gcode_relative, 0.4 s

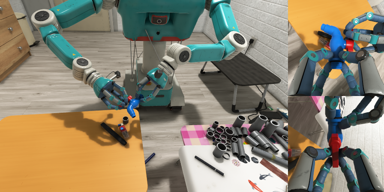R 634 -195 476, 58 74 -33, 74 -30 61, 12, tips 0 -14 121, 11 0 121, 0 11 122, -14 0 122. L 601 -130 475, 35 -66 -67, 17 -65 74, 20, tips 0 17 121, 16 0 122, 0 -16 122, -18 0 123. Camera 1054 -162 859, -77 7 -64, 7 100 3

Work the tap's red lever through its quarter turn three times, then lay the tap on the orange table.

T1 G91 G1 X0.0 Y0.0 Z0.0 A0.0 B0.0 C0.0 S0.0
T1 M100 (index) 0.9 0.0 1.0
T1 M100 (middle) 0.0 -0.1 0.0
T1 M100 (ring) -0.5 1.0 0.6
T2 G91 G1 X0.0 Y0.0 Z0.0 A0.0 B0.0 C0.0 S22.9
T2 M100 (thumb) 1.0 19.4 9.2
T2 M100 (index) 30.2 3.0 19.3
T2 M100 (middle) 5.0 -35.2 25.2
T2 M100 (ring) -37.9 3.0 29.4
